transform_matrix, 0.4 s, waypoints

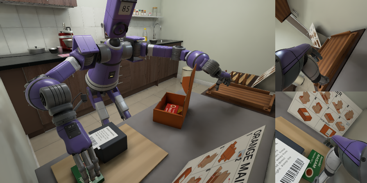R 605 -416 846, -4 0 -100, 100 7 -4, 96, tips 15 -26 115, 21 120 115, 4 120 117, -13 121 113. L 638 481 871, -8 36 -93, -34 -89 -31, 63, tips 15 -8 124, 21 -86 126, 4 -86 125, -12 -86 122. Base. Camera 959 -481 1238, -71 56 -43, 62 78 0
right matrix: -0.071 0.997 -0.036 0.605 0.997 0.071 -0.002 -0.416 0.001 -0.036 -0.999 0.846; gripper: 0.096; thumb: 0.015 -0.026 0.115; index: 0.021 0.120 0.115; middle: 0.004 0.120 0.117; ring: -0.013 0.121 0.113
left matrix: 0.937 -0.338 -0.085 0.638 -0.287 -0.888 0.360 0.481 -0.197 -0.313 -0.929 0.871; gripper: 0.063; thumb: 0.015 -0.008 0.124; index: 0.021 -0.086 0.126; middle: 0.004 -0.086 0.125; ring: -0.012 -0.086 0.122
base: 0.000 0.000 0.000

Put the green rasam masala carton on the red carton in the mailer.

right matrix: -0.053 0.998 -0.026 0.601 0.999 0.053 -0.008 -0.413 -0.007 -0.026 -1.000 0.783; middle: 0.004 0.120 0.116
